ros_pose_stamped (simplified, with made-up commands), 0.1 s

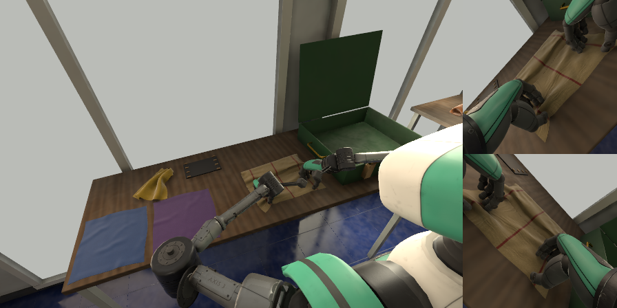R 517 -95 16, 1 0 -100, 97 25 1, 35, tips 14 19 125, 21 69 125, 4 70 125, -12 70 122, -27 72 110. L 503 90 14, 0 0 -100, -96 26 0, 22, tips 16 -32 123, 21 -68 125, 4 -69 125, -13 -68 122, -28 -69 110. Base. Camera 7 337 700, 75 -18 -63, -29 -95 -8
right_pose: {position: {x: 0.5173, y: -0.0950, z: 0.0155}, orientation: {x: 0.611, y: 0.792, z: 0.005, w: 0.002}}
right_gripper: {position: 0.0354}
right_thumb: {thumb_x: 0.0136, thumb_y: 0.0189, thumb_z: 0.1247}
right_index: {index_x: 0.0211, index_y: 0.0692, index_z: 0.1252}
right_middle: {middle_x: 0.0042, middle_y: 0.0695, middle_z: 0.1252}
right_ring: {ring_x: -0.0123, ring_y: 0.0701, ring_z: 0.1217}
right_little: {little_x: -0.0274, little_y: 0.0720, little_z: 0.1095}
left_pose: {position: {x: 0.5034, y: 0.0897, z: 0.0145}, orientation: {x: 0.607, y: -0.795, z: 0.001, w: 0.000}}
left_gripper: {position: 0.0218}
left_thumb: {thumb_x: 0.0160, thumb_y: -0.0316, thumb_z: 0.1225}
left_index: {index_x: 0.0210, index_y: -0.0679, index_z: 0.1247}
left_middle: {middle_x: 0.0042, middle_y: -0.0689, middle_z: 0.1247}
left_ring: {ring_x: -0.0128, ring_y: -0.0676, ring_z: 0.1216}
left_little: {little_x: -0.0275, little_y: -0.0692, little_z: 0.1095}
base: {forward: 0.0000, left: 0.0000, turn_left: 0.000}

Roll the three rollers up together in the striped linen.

right_pose: {position: {x: 0.5183, y: -0.0957, z: 0.0102}, orientation: {x: 0.612, y: 0.791, z: 0.006, w: 0.004}}
right_gripper: {position: 0.0195}
right_thumb: {thumb_x: 0.0156, thumb_y: 0.0339, thumb_z: 0.1217}
right_index: {index_x: 0.0211, index_y: 0.0632, index_z: 0.1242}
right_middle: {middle_x: 0.0043, middle_y: 0.0655, middle_z: 0.1242}
right_ring: {ring_x: -0.0123, ring_y: 0.0641, ring_z: 0.1217}
right_little: {little_x: -0.0274, little_y: 0.0660, little_z: 0.1095}
left_pose: {position: {x: 0.5036, y: 0.0904, z: 0.0121}, orientation: {x: 0.607, y: -0.795, z: -0.001, w: 0.002}}
left_gripper: {position: 0.0003}
left_thumb: {thumb_x: 0.0170, thumb_y: -0.0457, thumb_z: 0.1185}
left_index: {index_x: 0.0210, index_y: -0.0571, index_z: 0.1225}
left_middle: {middle_x: 0.0042, middle_y: -0.0641, middle_z: 0.1233}
left_ring: {ring_x: -0.0128, ring_y: -0.0636, ring_z: 0.1216}
left_little: {little_x: -0.0275, little_y: -0.0662, little_z: 0.1095}
base: {forward: -0.0001, left: 0.0000, turn_left: 0.000}
